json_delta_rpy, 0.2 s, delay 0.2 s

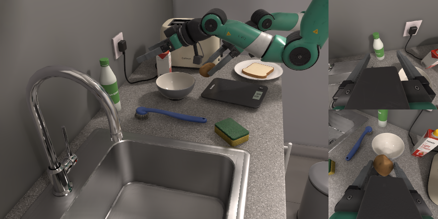R 362 0 112, 69 33 -65, 44 -90 0, 62. L 535 159 222, 88 -7 -47, -7 -100 0, 80. Base. Camera 193 984 577, 28 -79 -54, -95 -30 -6

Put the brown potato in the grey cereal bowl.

{"right": {"position": {"x": 30.6, "y": 10.0, "z": -2.4}, "rotation": {"roll": -0.1, "pitch": 0.5, "yaw": -1.7}, "grip": 0.75}}
